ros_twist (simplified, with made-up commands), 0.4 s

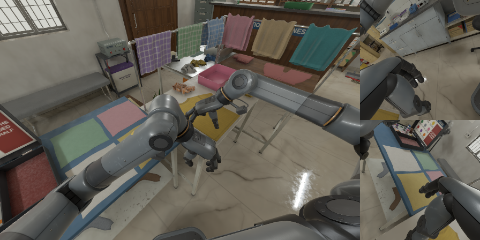R 474 -180 232, -1 -1 -100, 36 93 -1, 96, tips 17 -13 122, 29 106 123, 6 107 125, -13 40 67. L 309 -117 234, -1 0 -100, 36 93 0, 41, tips 17 -18 124, 26 -76 124, 6 -76 124, -13 -40 66. Base. Head -11 46. Camera 130 -16 641, 68 -14 -72, -20 -98 0

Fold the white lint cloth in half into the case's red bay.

right_twist: {linear: {x: 0.000, y: 0.000, z: 0.000}, angular: {x: 0.00, y: 0.00, z: 0.00}}
right_gripper: {position: 0.096}
right_thumb: {thumb_x: 0.000, thumb_y: 0.000, thumb_z: 0.000}
right_index: {index_x: 0.000, index_y: 0.000, index_z: 0.000}
right_middle: {middle_x: 0.000, middle_y: 0.000, middle_z: 0.000}
right_ring: {ring_x: 0.000, ring_y: 0.000, ring_z: 0.000}
left_twist: {linear: {x: 0.000, y: 0.000, z: 0.000}, angular: {x: 0.00, y: 0.00, z: 0.00}}
left_gripper: {position: 0.041}
left_thumb: {thumb_x: 0.000, thumb_y: 0.000, thumb_z: 0.000}
left_index: {index_x: 0.000, index_y: 0.000, index_z: 0.000}
left_middle: {middle_x: 0.000, middle_y: 0.000, middle_z: 0.000}
left_ring: {ring_x: 0.000, ring_y: 0.000, ring_z: 0.000}
cmd_vel: {linear: {x: 0.072, y: 0.007}, angular: {z: 0.471}}
head: {pan: 0.00, tilt: 0.00}
